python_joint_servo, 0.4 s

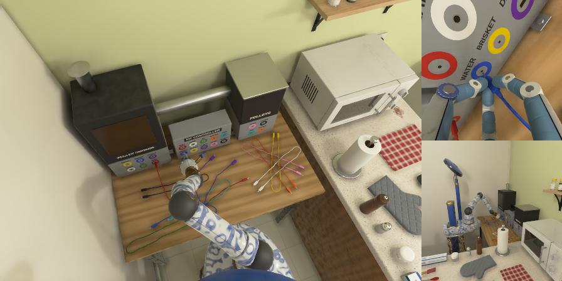R joints -48 53 -36 117 -3 -29 -141, 632 128 58, 77 2 -64, -64 -1 -77, 9, tips 0 -15 147, 14 2 146, -8 -2 143. Torso joints 587. Base. Camera 9 180 1335, 47 -15 -87, -32 -95 -1
arm.servo_j([-0.837, 0.927, -0.622, 2.040, -0.060, -0.508, -2.459])
arm.gripper.move(0.009)
arm.move_thumb(0.000, -0.015, 0.147)
arm.move_index(0.014, 0.002, 0.146)
arm.move_middle(-0.008, -0.002, 0.143)
torso.move(0.587)
base.move(0.000, 0.000, 0.000)

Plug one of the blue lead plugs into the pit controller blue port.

arm.servo_j([-0.822, 0.941, -0.615, 2.009, -0.072, -0.497, -2.455])
arm.move_thumb(0.000, -0.015, 0.146)
arm.move_index(-0.006, -0.002, 0.136)
arm.move_middle(0.016, -0.004, 0.128)
